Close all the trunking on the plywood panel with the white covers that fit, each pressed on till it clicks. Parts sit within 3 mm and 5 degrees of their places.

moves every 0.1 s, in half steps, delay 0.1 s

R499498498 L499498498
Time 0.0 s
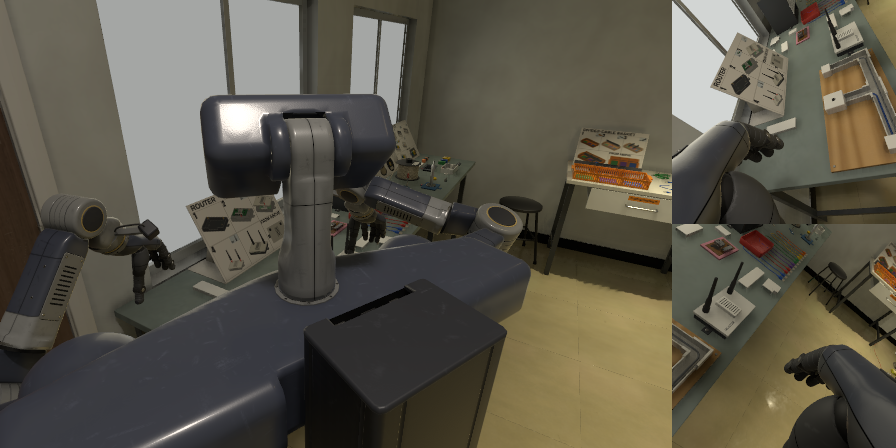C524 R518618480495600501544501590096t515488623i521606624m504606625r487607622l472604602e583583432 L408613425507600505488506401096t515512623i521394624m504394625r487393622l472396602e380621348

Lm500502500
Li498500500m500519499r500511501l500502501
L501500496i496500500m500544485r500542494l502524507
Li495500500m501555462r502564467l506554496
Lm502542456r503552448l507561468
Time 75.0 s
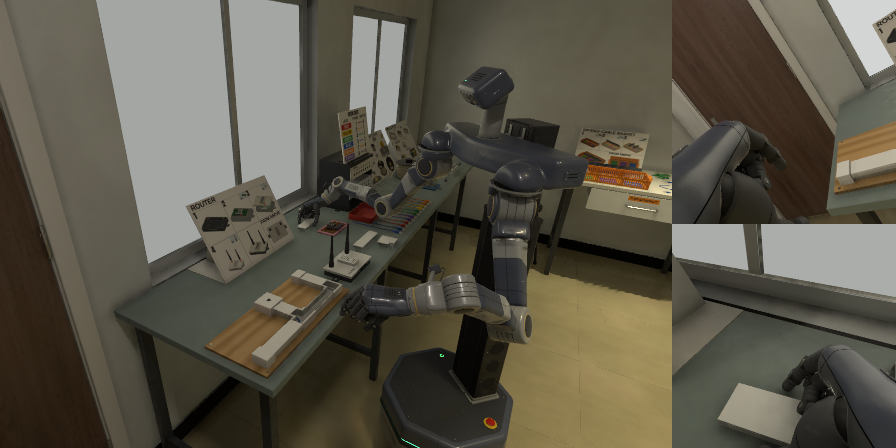C524 R470688668478582447408500539039t516510624i515584625m506543574r490540566l478539559e558649631 L515637428449584517584553490032t515486625i515421625m506457574r490460566l479461560e613654449

hold
Rt499510500i500490500
Rt499503500
Rt500506499i501490498m500500499
Rt501524494i503474492m500500497r500501498l501501498
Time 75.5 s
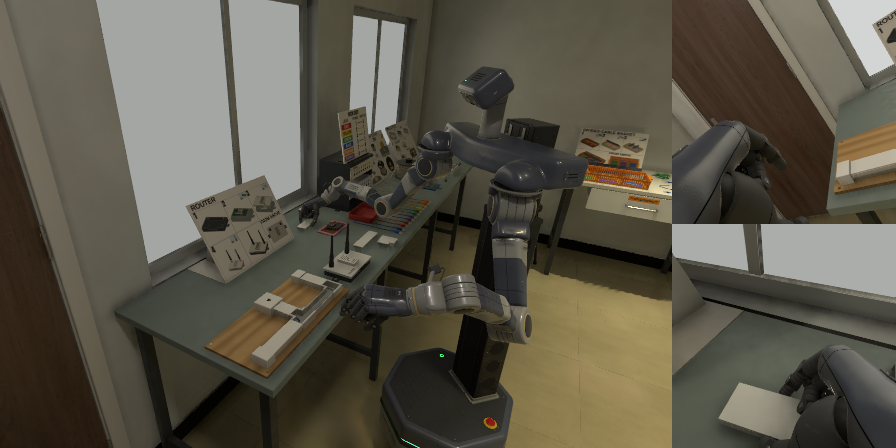C524 R470688668478582447408500539026t516518625i515574626m506543574r490540566l478539559e558649631 L515637428449584517584553490032t515486625i515421625m506457574r490460566l479461560e613654449

Rt503540485i506460483r500500497
Rt503541485m500500497r500500497l501501497
Rt503541485i506461484m500500497r500500497
R504500499t502537487i506463486m500500497r500500497l500500498
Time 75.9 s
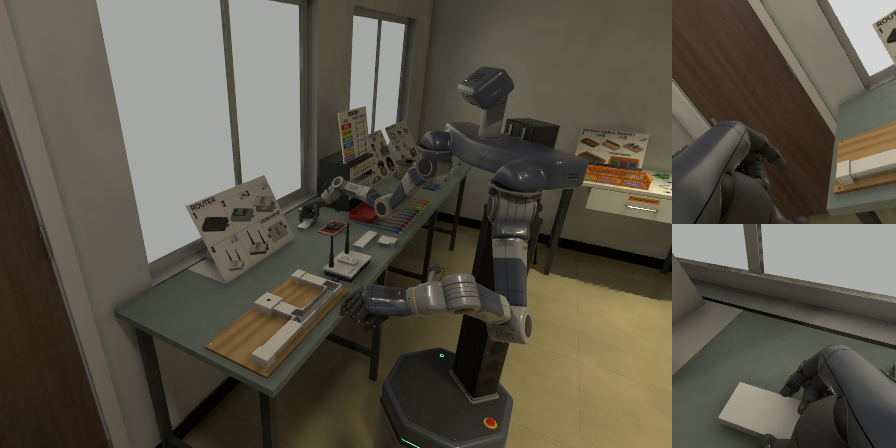C524 R470688668478582447408500539023t516519624i515571625m506543571r490540563l479540557e558649631 L515637428449584517584553490032t515486625i515421625m506457574r490460566l479461560e613654449

R503490501t501533490i505467489m500500497r500500497l500500498
R503476501t501526493i504472492m500500497r500500497l500500498e506500506
R502454499t500518496i503479495m500500497l500501498
R502442499t500509498i502487497m500500497r500501497l500501498
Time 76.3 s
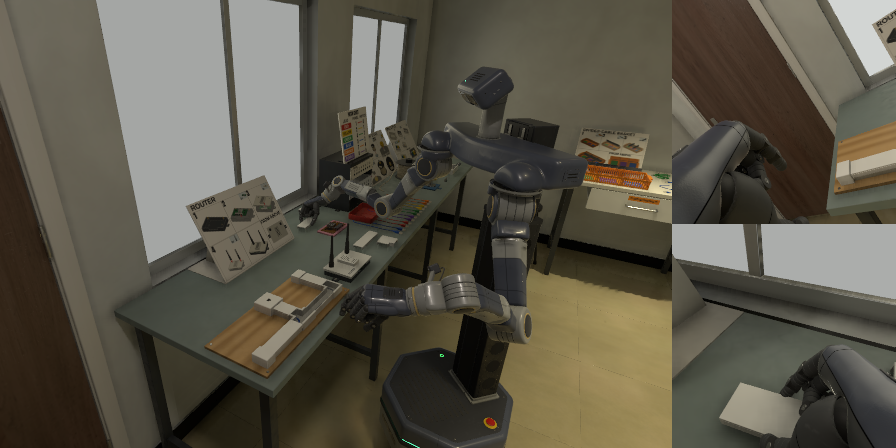C524 R470686669478582447408500539023t516520624i514572625m506543567r490540560l479540554e559649631 L514637428449584516584553490032t515486625i515421625m506457574r490460566l479461560e613654448

R502442499t499504499i501493499m500500497l500501498
R502452499t499503499i501495499m500501499r500501499
R502472499t500508499i501493499m500501501l501500500
Rt501513498i502489498m500501501r500501500
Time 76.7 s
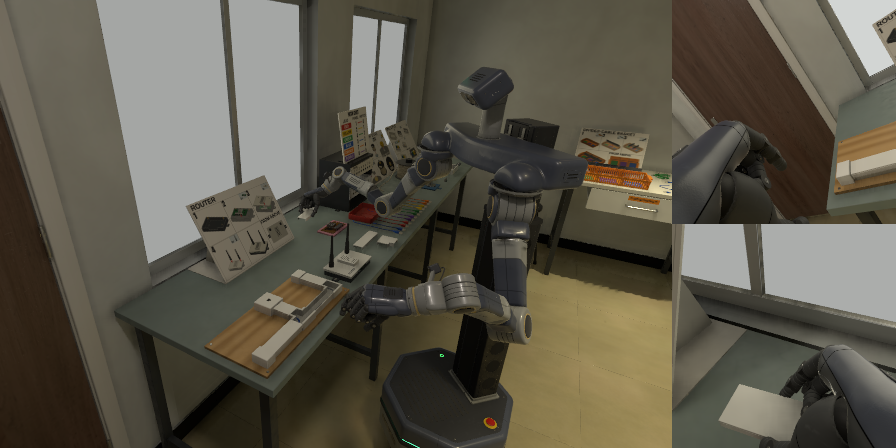C524 R470675668478582447408500539026t515517624i515572625m506544564r490541557l478541552e558648633 L514637428449584516584553490032t515486625i515421625m506457574r490460566l479461560e613654448

R502498499t501516498i502485497m500501499
Rr500501499l500501499
R501494497
R500478485m500500499r499501499
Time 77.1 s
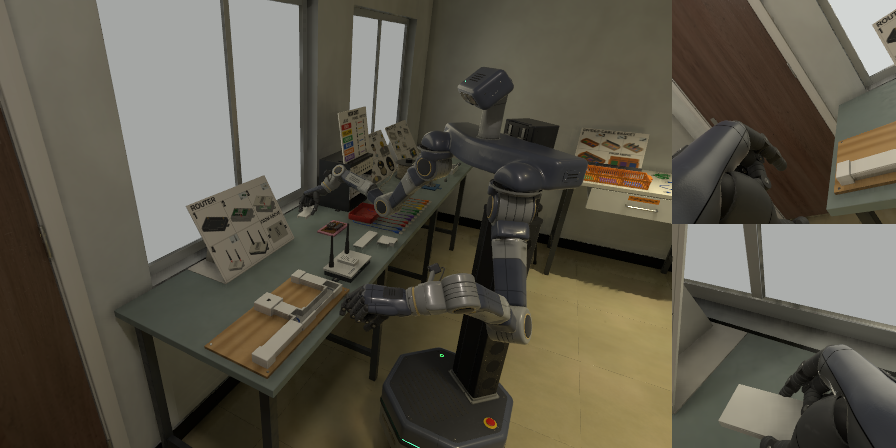C524 R470674668478582447408500539025t515518624i515572625m506545564r490542557l479541552e558648633 L514637428449584516584553490032t515486625i515421625m506457574r490460566l479461560e613654448

R494462468t501514497i502486497
R487452441i502487497
R483450415t501513498
R482452403503502501500t501514498i501486497
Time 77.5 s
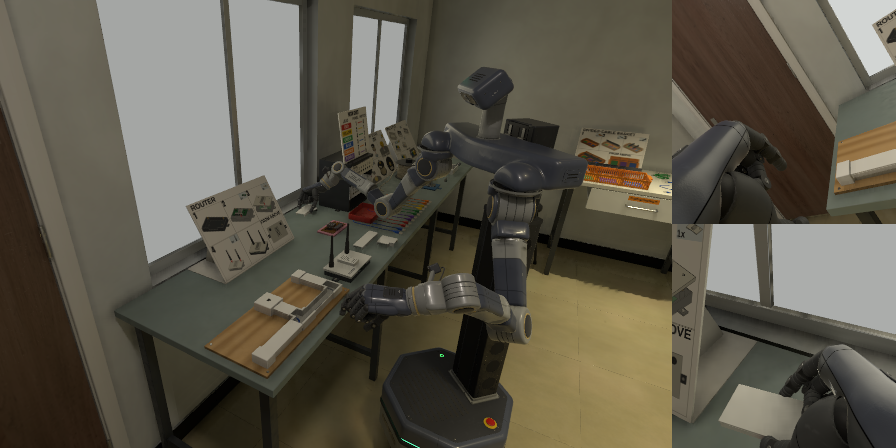C524 R468667661478582447408500539025t515518624i515572625m506545563r490543556l478542551e558650630 L514637428449584516584553490032t515486625i515421625m506457574r490460566l479461560e613654448

R480454399t502518497i502482496
R482458399500502500500t502522495i502479494
R484462398500502500500t502524494i503477493
R487468395500502500500t503526493i504475492e498510473
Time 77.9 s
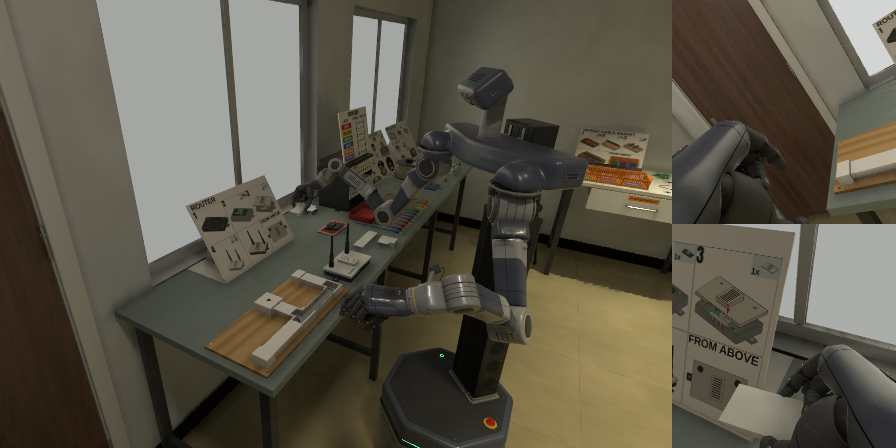C524 R463657640477583449409499541025t515518624i515572625m506545563r490543556l478542551e558654622 L514637428449584516584553490032t515486625i515421625m506457574r490460566l479461560e613654448

R493470393502502499500t503528493i505473492
R498476394t502527493i504474492
R501480392500502500500
R505486391t502525494i503475493
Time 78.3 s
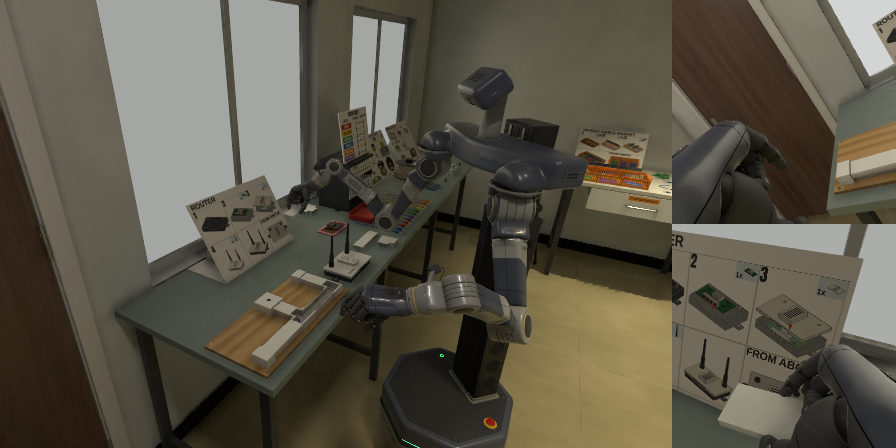C524 R461651616476583450409499542024t516519624i516571625m506545563r490543556l478542551e557657616 L514637428449584516584553490032t515486625i515421625m506457574r490460566l479461560e613654448

R507488391502502499500t501524494i504477493
R511492391t501522495i504478494
R513496391500502500500t501521495i503479494
R518500391500502500500e500504475
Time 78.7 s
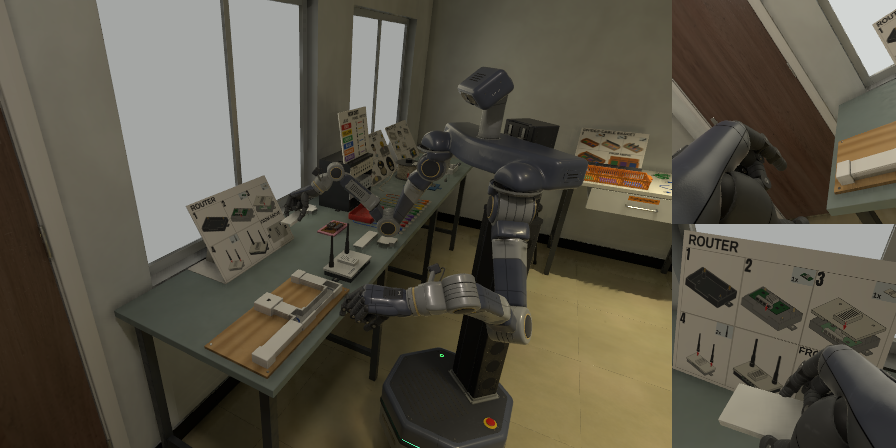C524 R462648592476584452410499544024t515519624i515572625m506545563r490543556l478542551e557659608 L514637428449584517584553490032t515486625i515421625m506457574r490460566l479461560e613654448

R522502392502502499500t501517497i502482496r500501499e497504476
R525506393502502499500t501521496i502480495e495504472
R527512395t502523495i503478494e497502470
R530514396500502500500t501520496i502481495e499502471
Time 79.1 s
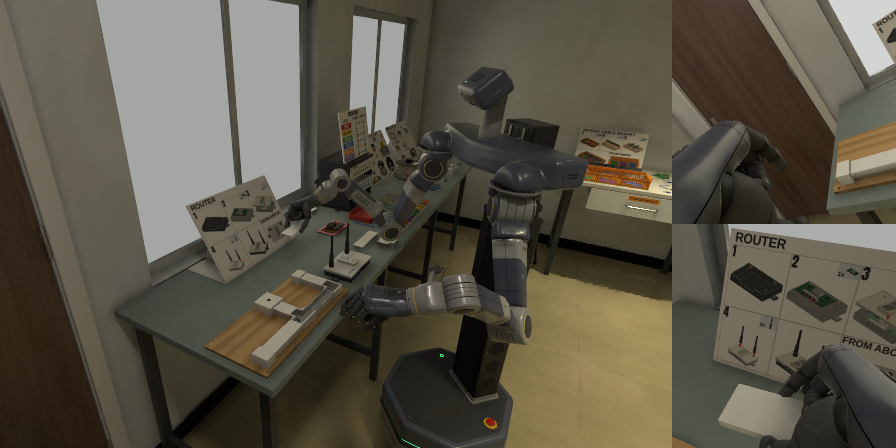C524 R467649568475585453411499546025t515518624i515572625m506545563r490543556l478542551e557660602 L515637428449584517584553490032t515486625i515421625m506457574r490460566l479461560e613654448

R535518399502502499500t501516497i502484496
R538524402502502499500t501510498i501490498m500500499
R540528403
R545532406500502500500
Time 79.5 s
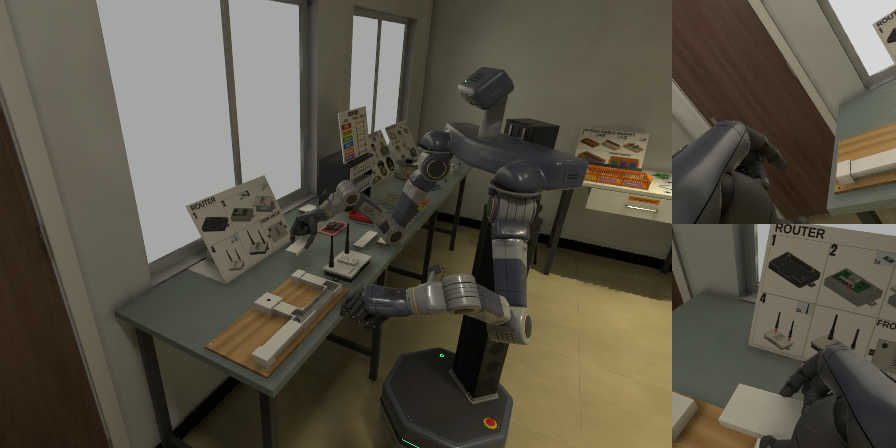C524 R473653545474585454412499547025t515518624i515572625m506545563r490543556l478542551e557661596 L515637428449584517584553490032t515486625i515421625m506457574r490460566l479461560e613654448

R549536409502504499500t501513498i501488498
R549540411t501514498i501486497
R548544413t501515498
R543550423i502486497e500498479
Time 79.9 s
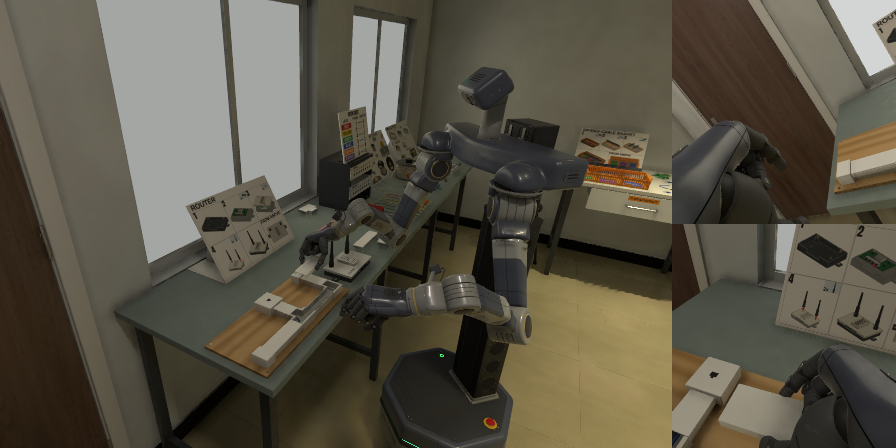C524 R483662525474586456413498549025t515518624i515572625m506545562r490543556l478542551e558661589 L515637428449584517584553490032t515486625i515421625m506457574r490460566l479461560e613654448

R535552438t501514498
R522548464t501515497m500500501
R510542486t501513498i502487498
R504524499t501512498i501488498
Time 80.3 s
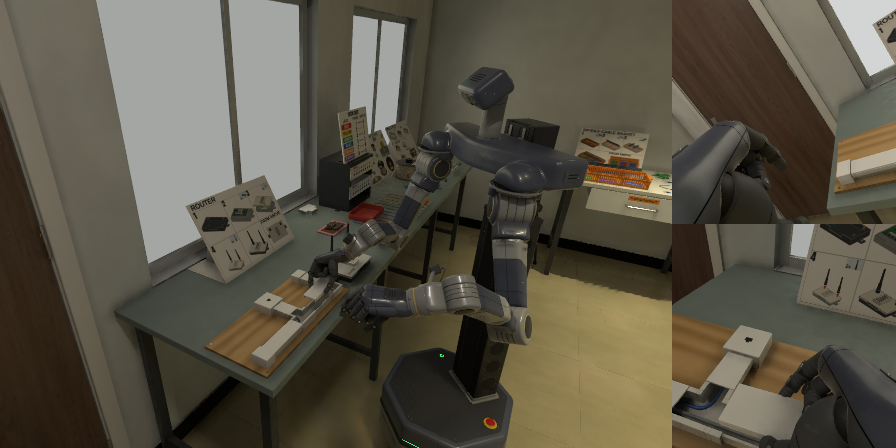C524 R491673511474586456413498549025t515518624i515572626m506545562r490543556l478542551e560661585 L515637428449584517584553491032t515486625i515421625m506457574r490460566l479461560e613654448

hold
hold
Rt501511498
Ri502489498
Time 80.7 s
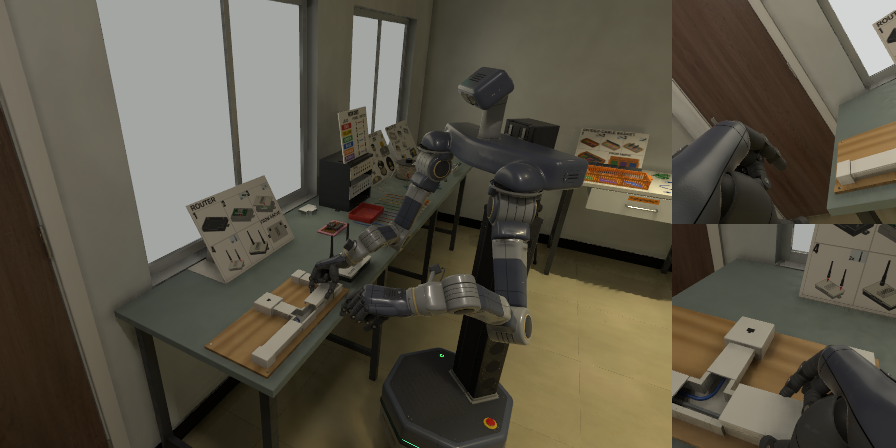C524 R491676510474586456413498549025t516518624i514572626m506545563r490543556l478542551e561662585 L515637428449584517584553490032t515486625i515421625m506457574r490460566l479461560e613654448

Rt501510499
R499498504
hold
Rt500511498
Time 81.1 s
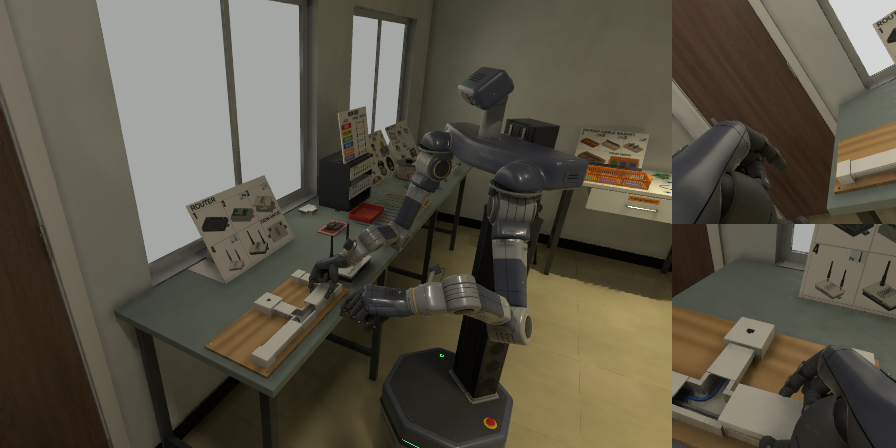C524 R491676510474586456413498549026t516518625i515572626m506545563r490543556l478542551e561662586 L515637428449584517584553490032t515486625i515421625m506457574r490460566l479461560e613654448

R501498504
R501498504500502500500
hold
R503504501500500500500
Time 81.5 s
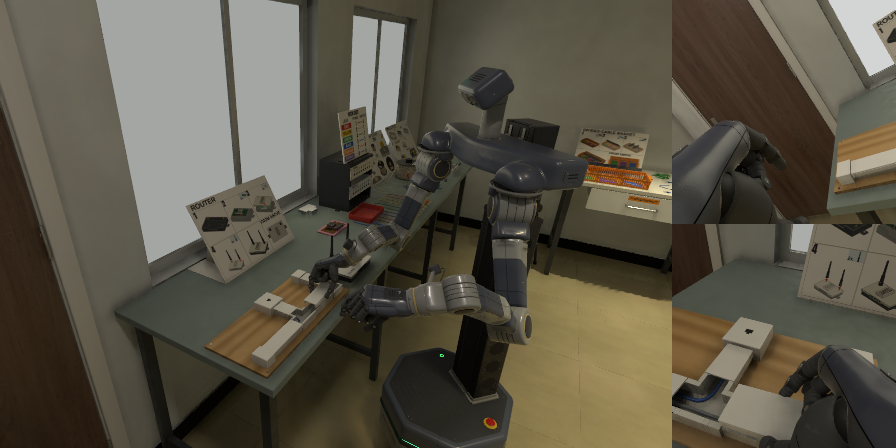C524 R491676511473586456413498549025t515518624i515572626m506545563r490543556l478542551e561662586 L515637428449584517584553490032t515486625i515421625m506457574r490460566l479461560e613654448

R503510503502498499500t501511498
R503514503
R501514504
R500510500t501512498i501488497
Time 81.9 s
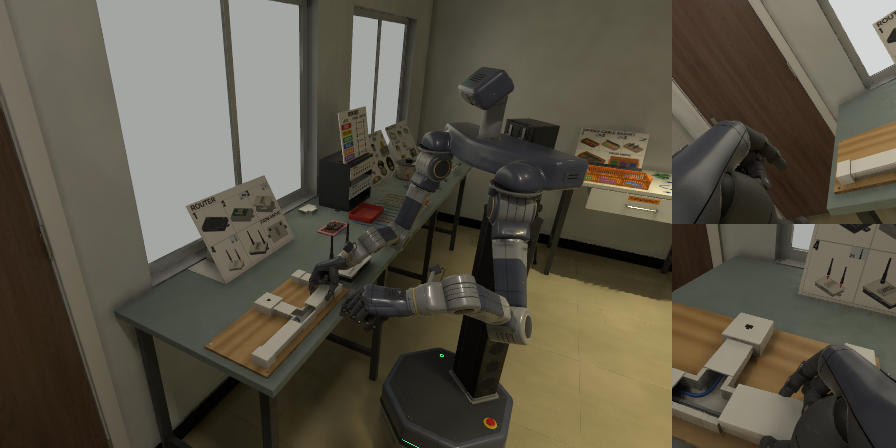C524 R491678511474586457413498549025t515518624i515572626m506545563r490543556l478542551e562662586 L515637428449584517584553490032t515486625i515421625m506457574r490460566l479461560e613654448

R499506496
R499504496
R500504500498500501500t501513498i501487497
R501504504494500502500t502515498i502486497
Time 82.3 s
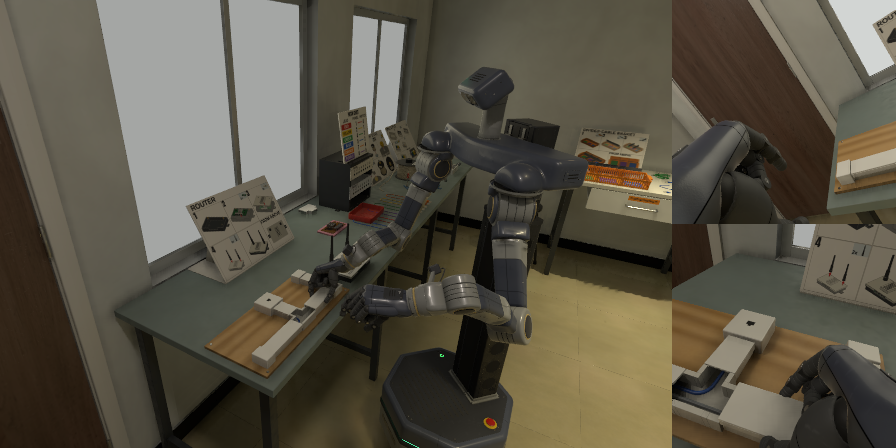C524 R491680510474586457413498549025t515518624i515572625m506545563r490543556l478542551e562662586 L515637428449584517584553490032t515486625i515421625m506457574r490460566l479461560e613654448

R503506503492500502500i502485497
R504506505491500505500
R502506506491500505500i502486497
R502504506
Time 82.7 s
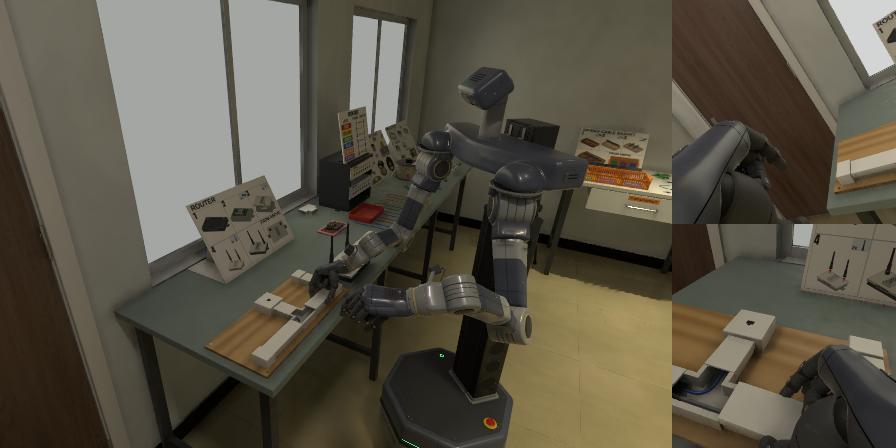C524 R491681510472583452413499549025t516518625i515572625m506545563r490543556l478542551e565664588 L515637428449584517584553490032t515486625i515421625m506457574r490460566l479461560e613654448

Rt501514497i502487497
hold
hold
R501502502
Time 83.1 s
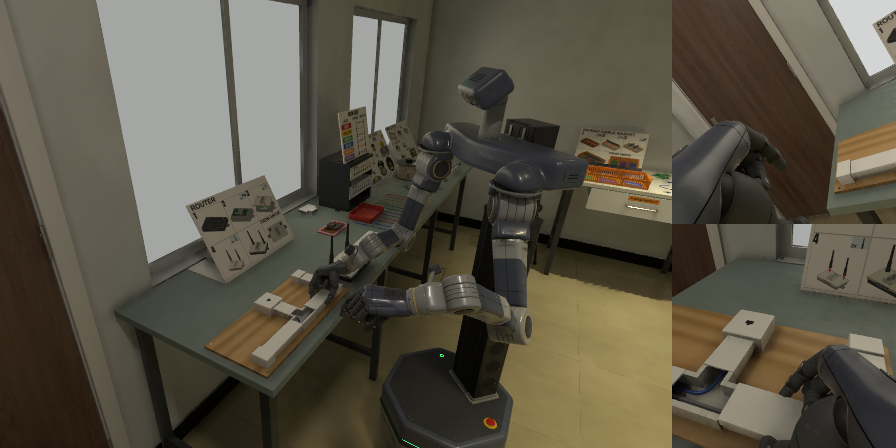C524 R491682511472582451413499549025t516518624i515572625m506545563r490543556l478542551e566664588 L515637428449584517584553491032t515486625i515421625m506457574r490460566l479461560e613654448

R501504502t500511498i501490498
Rt500504500i500497500
Rt500499500i500501500
Rt500498500i500502500
Rt500497500i500503500
Rt500496500i500504500
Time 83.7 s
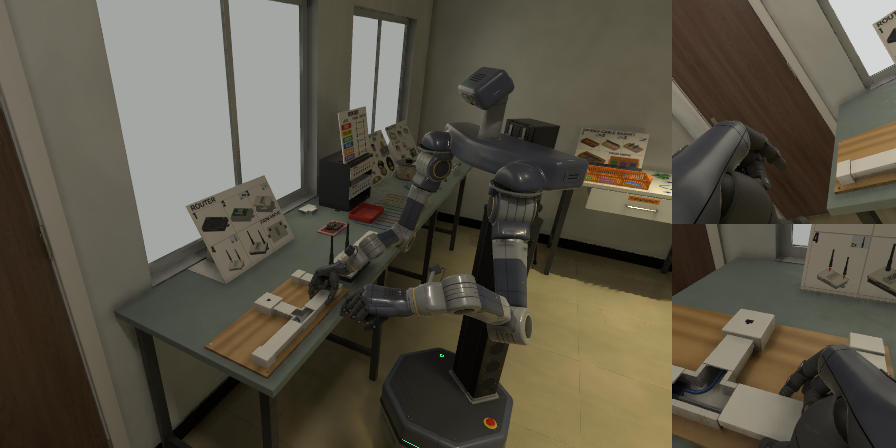C524 R491682511472582451413499549028t516516624i515574625m506545563r490543556l478542551e566664588 L515637428449584517584553490032t515486625i515421625m506457574r490460566l479461560e613654448

hold
Rt500499500i500504500m500499504r500498503l500498502
R503494501t500501500m500500506r500499503l500499503
R508472499497500497500m500500506r500498506l501498506
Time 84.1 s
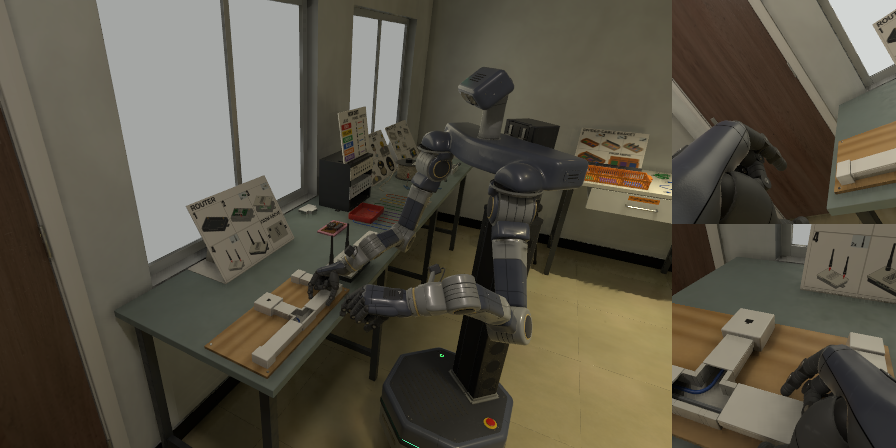C524 R491683511472582451413499549033t516513624i515578625m506545564r490543556l478542551e566664588 L515637428449584517584553490032t515486625i515421625m506457574r490460566l479461560e613654448

R517454495493500492500m500500506r500499503l500499503
R531472486491500486500m500499505r500500502
R540504481493500485500m500499504r500500502l500500502
R528518489495500491500
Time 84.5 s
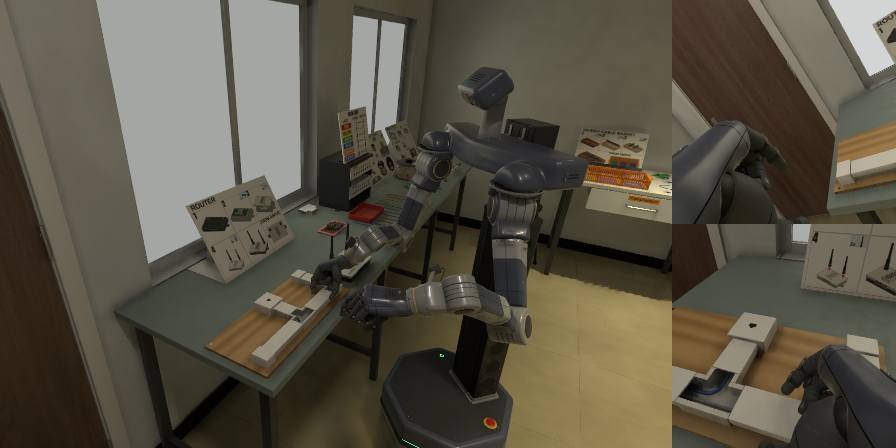C524 R495677509477582448413506549033t516514624i515579625m506544572r490541561l478540556e565664587 L515637428449584517584553490032t515486625i515421625m506457574r490460566l479461560e613654448

R510520497r500500502
R503524501r500500502l501500502
R503532501r500500502
R503536501
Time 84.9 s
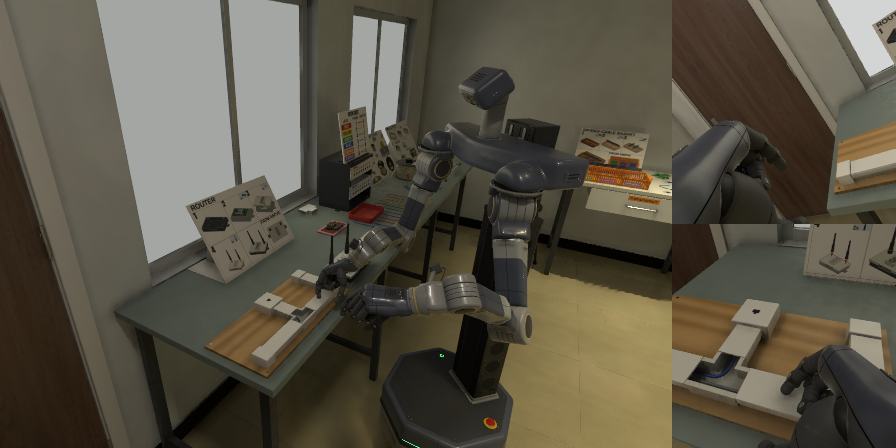C524 R498679507478581445413509549032t516514624i516578625m506543574r490541564l478540558e566664587 L515637428449584517584553490032t515486625i515421625m506457574r490460566l479461560e613654448

R504536499r500499501l500499501
R505534496i497503501r500499501
R505534496i497504501
Ri496505501
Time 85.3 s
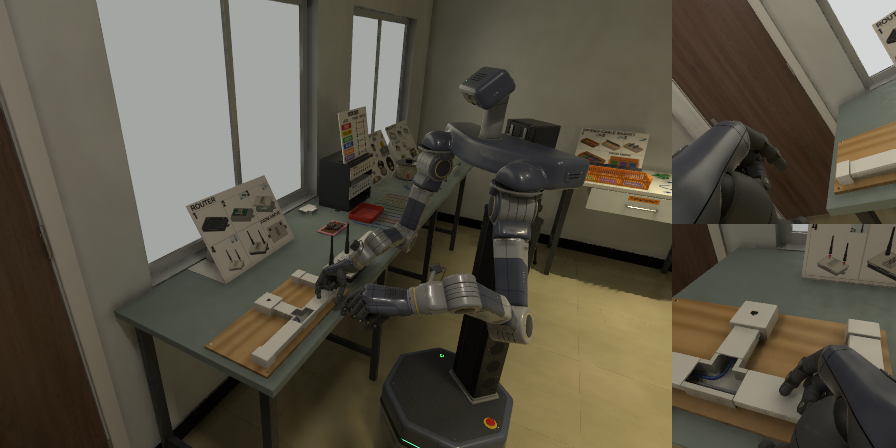C524 R498679508476580446413507549031t516514624i517576625m506543574r490540566l479539560e567664587 L515637428449584517584553490032t515486625i515421625m506457574r490460566l479461560e613654448

Ri496506501
R505530496t499497500i495510501
R506510498t499492500i495517500
R501484502i495518500
R481450519t500495500i496517499e468488498
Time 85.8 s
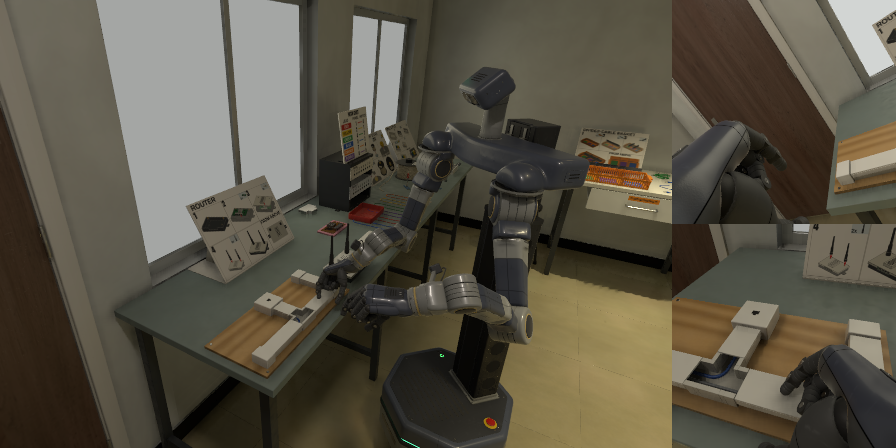C524 R498679507477581446413508549035t515511624i516580626m506543574r490540566l478539560e567664587 L515637428449584517584553491032t515486625i515421625m506457574r490460566l479461560e613654448

R466420538499502496500i499506499
R460414553499506498500i503495500
R454424561500510500500i503492501
R450434568500516500500
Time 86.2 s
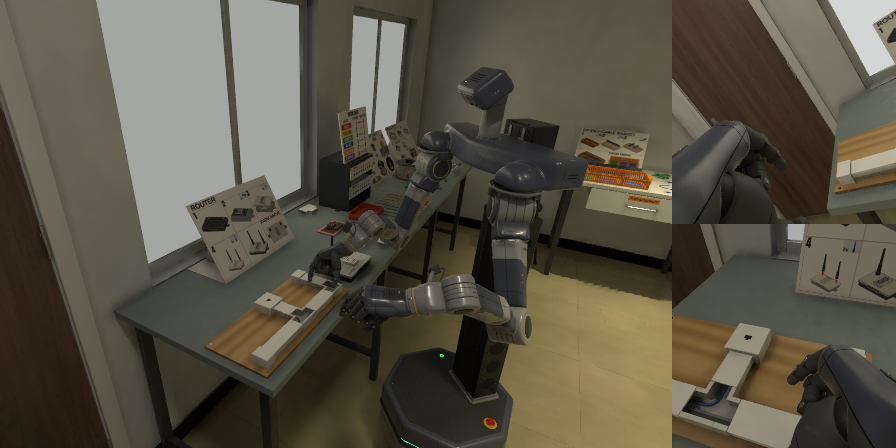C524 R492665514479582447414511551047t515506624i512593625m506543574r490540566l478539560e559662586 L514637428449584517584553490032t515486625i515421625m506457574r490460566l479461560e613654448

R453444576502522499500
R460456584503524501500
R465466595503526501500
R473476601502528499500e490496522
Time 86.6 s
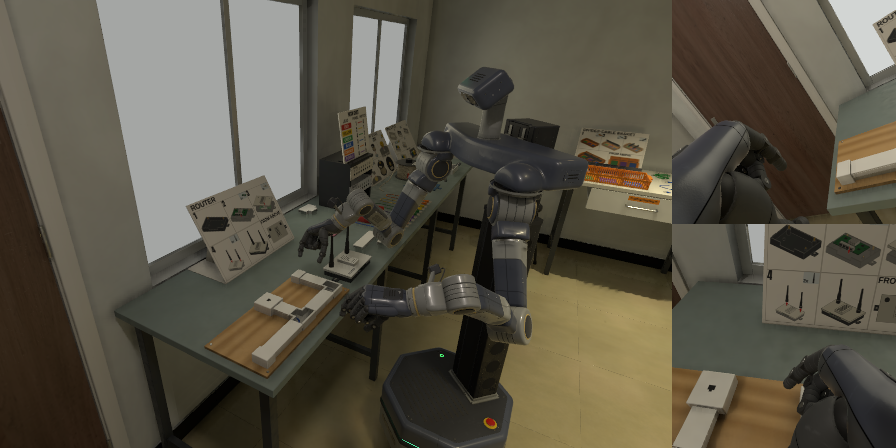C524 R481653530471582451423510563044t515506624i515587626m506543574r490540566l478539560e554659587 L514637428449584517584553491032t515486625i515421625m506457574r490460566l479461560e613654448

R478482603504528499500
R483490604504526501500
R487494603503526501500
R489498604502526499500
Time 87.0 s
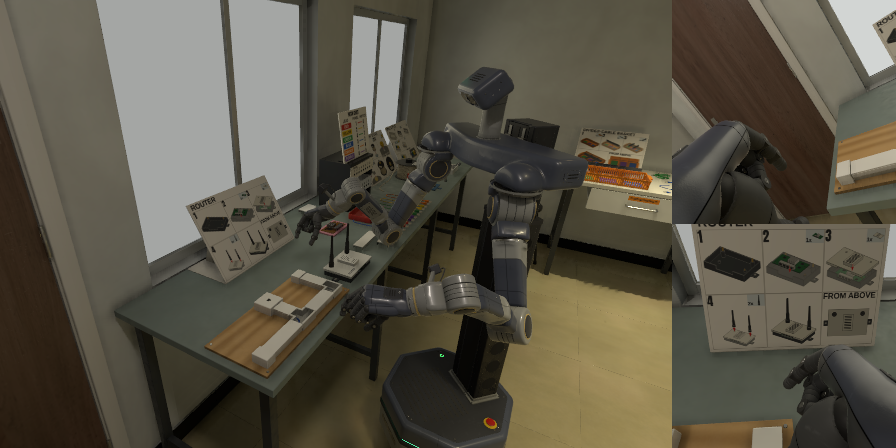C524 R476649553462583460437508577044t515506624i515587626m506543574r490540566l478539560e553659592 L515637428449584517584553490032t515486625i515421625m506457574r490460566l479461560e613654448

R490498606502526499500
R490500606504528499500
R490500606504528499500e503500524
R490500606502528499500e502498527
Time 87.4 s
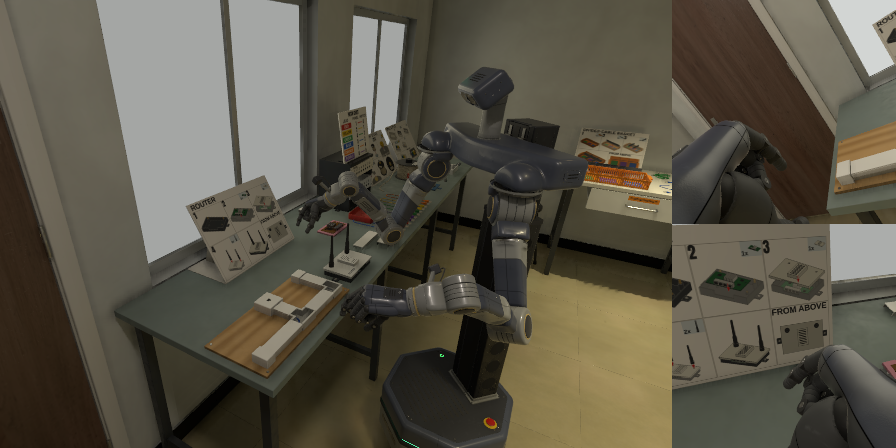C524 R473648576455584470454507588044t515506624i515587626m506543574r490540566l478539560e556660596 L515637428449584517584553490032t515486625i515421625m506457574r490460566l479461560e613654448

R490500606502526499500
R490500606504526499500
R489498604504526499500
R491498604502526499500
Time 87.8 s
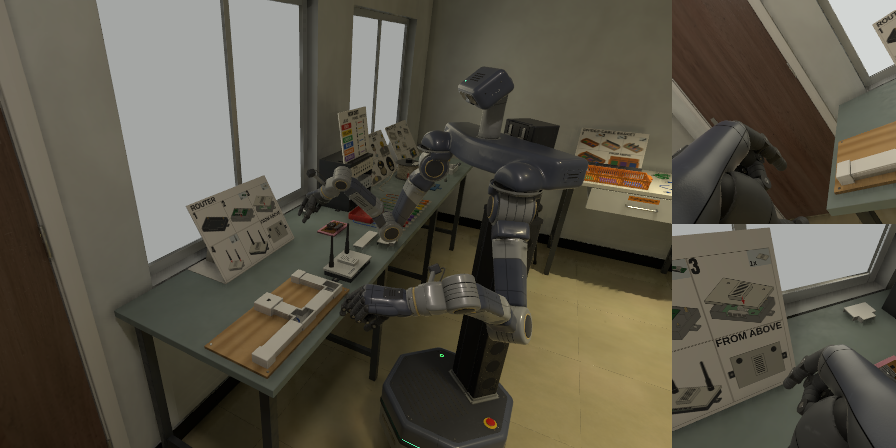C524 R470649600451585481473506596044t515506624i515587626m506543574r490540566l478539560e556659601 L515637428449584517584553490032t515486625i515421625m506457574r490460566l479461560e613654449

R491500604502528499500
R492502606502528499500
R492502607504526499500e486488528
R496506604504526499500e488488529
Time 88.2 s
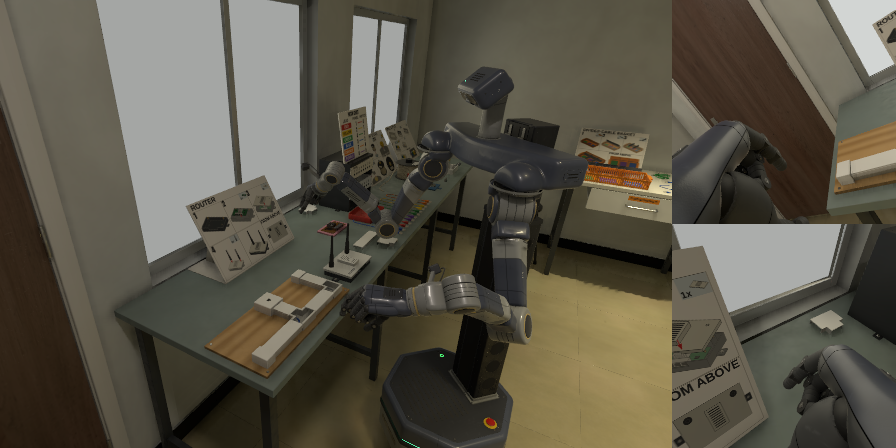C524 R468649623449586492493505600044t515506624i515587626m506543574r490540566l478539560e553657605 L515637428449584517584553490032t515486625i515421625m506457574r490460566l479461560e613654449

R499508603502528499500e489488525
R502512604502528499500e490486522
R504514606502526499500e491486524
R508518603501526497500e491486524
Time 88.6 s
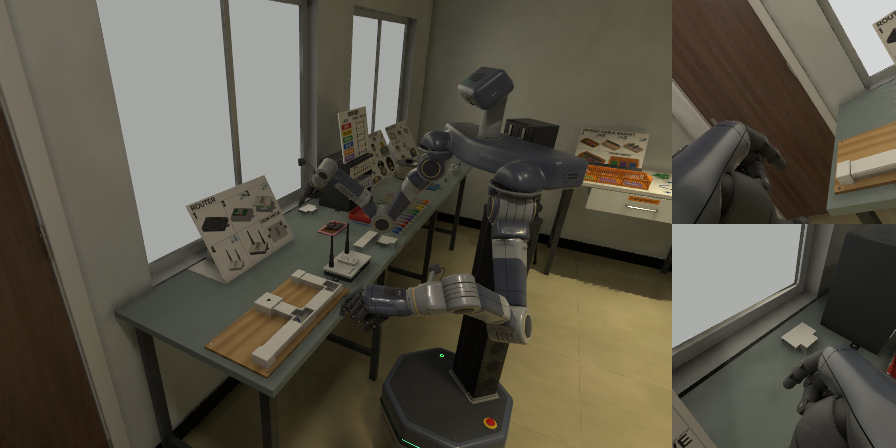C524 R467651647450586504513503599044t515506624i515587626m506543574r490540566l478539560e551655611 L514637428449584517584553490032t515486625i515421625m506457574r490460566l479461560e613654448

R511520601501526497500e489486525
R513524601502526499500e491486526
R515526600504526499500
R517528600504526499500
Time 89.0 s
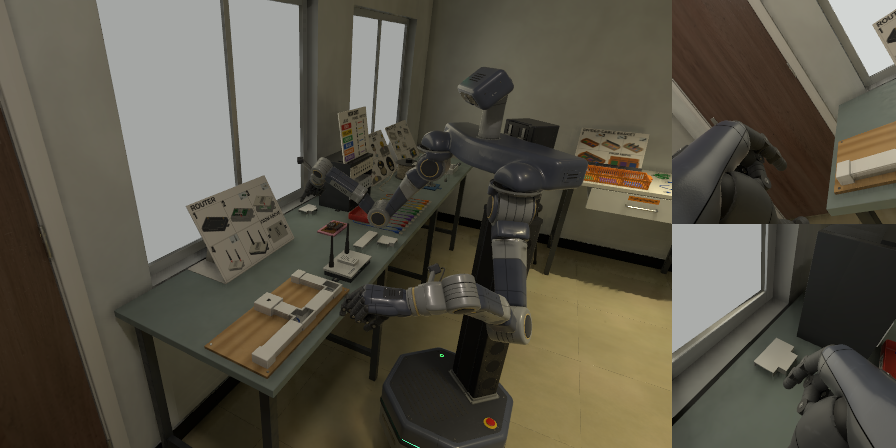C524 R469656670453587514532502595044t515506624i515587626m506543574r490540566l478539560e549651616 L514637428449584517584553490032t515486625i515421625m506457574r490460566l479461560e613654448

R517530600501524497500
R518532597501520497500
R518534595502516499500
R515538587501510502500
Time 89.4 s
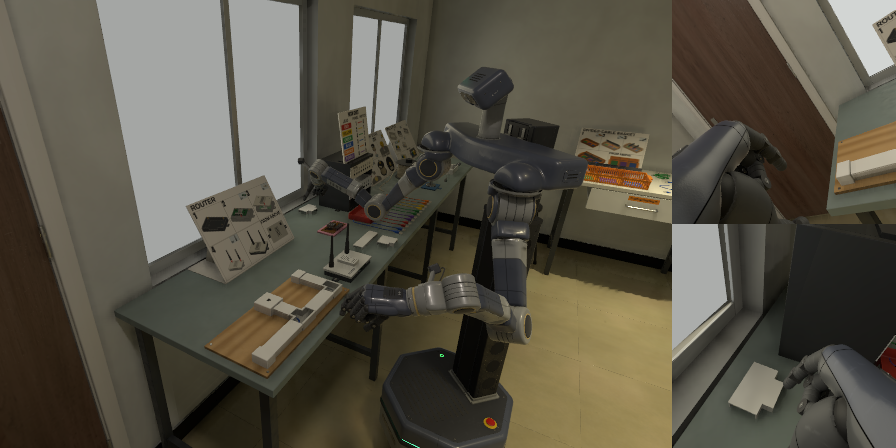C524 R473663692458588523549500587044t515506624i515587626m506543574r490540566l478539560e546646623 L514637428449584517584553490032t515486625i515421625m506457574r490460566l479461560e613654448

R514540575
R511542547
R506536519502500499500
R503522503
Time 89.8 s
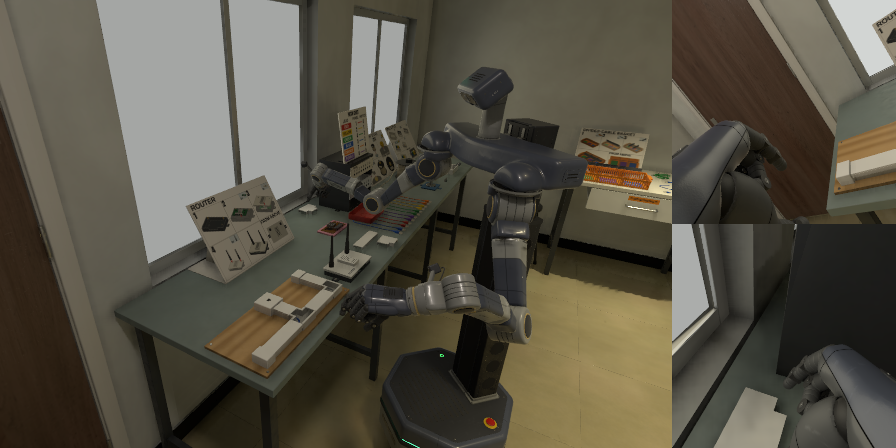C524 R475672708459588525553501585044t515506624i515587626m506543574r490540566l478539560e546643628 L514637428449584516584553490032t515486625i515421625m506457574r490460566l479461560e613654448

hold
hold
hold
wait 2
R501498497
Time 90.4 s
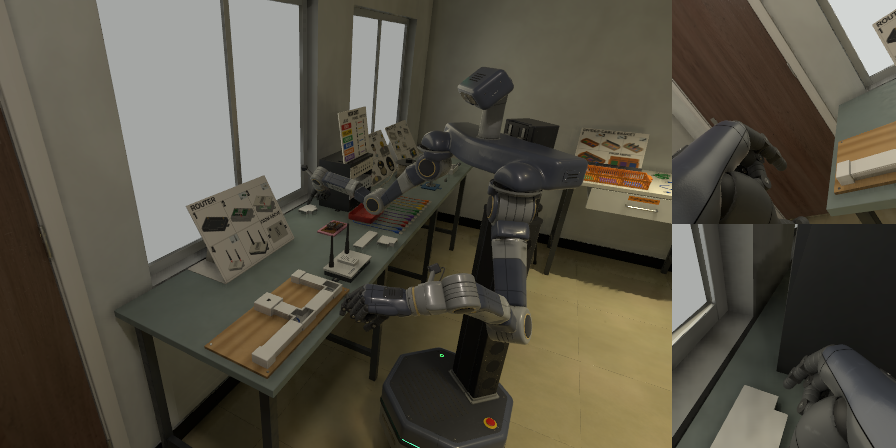C524 R475675709459588525552500585044t515506624i515587626m506543574r490540566l478539560e546643628 L514637428449584516584553490032t515486625i515421625m506457574r490460566l479461560e613654448

hold
R503498497
hold
hold
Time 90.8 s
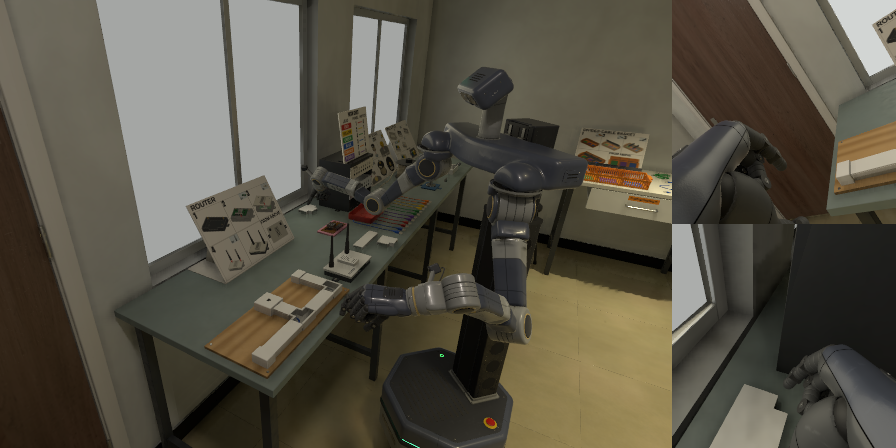C524 R476675708459588525552500585044t515506624i515587626m506543574r490540566l478539560e547643628 L514637428449584517584553490032t515486625i515421625m506457574r490460566l479461560e613654448

R502518499
R502536499
R502546499
R502544499501500502500
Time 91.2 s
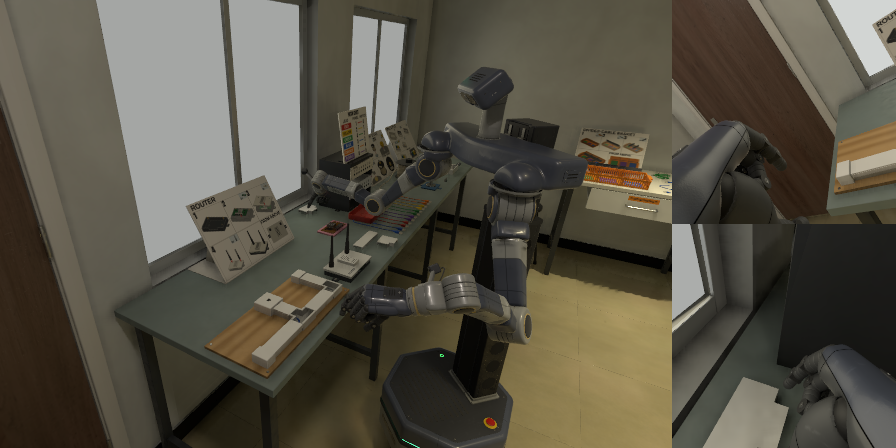C524 R476680708459588525552500585044t515506624i515587626m506543574r490540566l478539560e547644628 L514637428449584517584553490032t515486625i515421625m506457574r490460566l479461560e613654448

R501536497
R502526499
R504512499
R504502499
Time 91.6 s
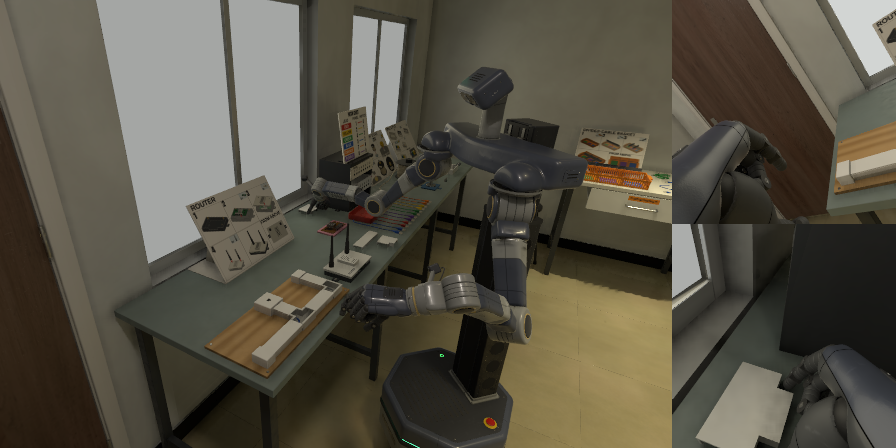C524 R476688708459587525552500585044t515506624i515587626m506543574r490540566l478539560e547645627 L514637428449584517584553490032t515486625i515421625m506457574r490460566l479461560e613654448

Rt500502500
Rt500513500i501488500m500500499r500500499l501501498
Rt502532496i503470496m500500497r500500497l501500497
Rt504547487i505455487
